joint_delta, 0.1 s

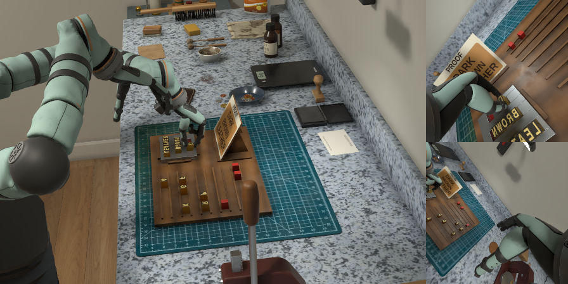R joints 115 83 -60 120 134 -115 103, 419 -206 326, 0 0 -100, 100 0 0, 81, tips 13 -10 103, 18 89 104, 3 90 105. L joints 83 50 -68 90 93 -88 77, 578 128 47, -20 3 -98, -97 15 20, 3, tips 13 -29 105, 13 -52 106, 5 -37 53. Torso joints 238. Base. Camera 260 -1457 952, 20 85 -49, 96 -27 -6

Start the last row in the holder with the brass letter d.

L484515503542441527528497t502485495i503515495m500500500 B500500500
